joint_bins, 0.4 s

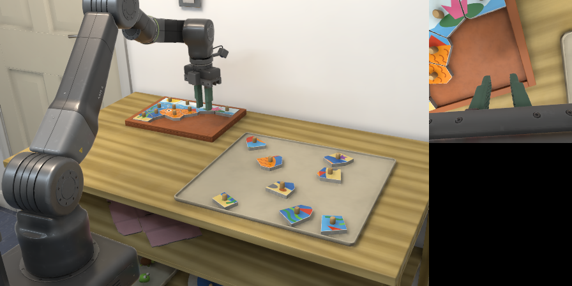R joints -10 56 50 0 75 22, 722 47 87, -1 0 -100, -21 -98 0, 28. Torso joints 408. Base. Camera -525 -791 683, 76 49 -44, 52 -85 -5

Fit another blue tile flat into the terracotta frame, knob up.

158 119 144 129 118 147 66 128 128 128 128
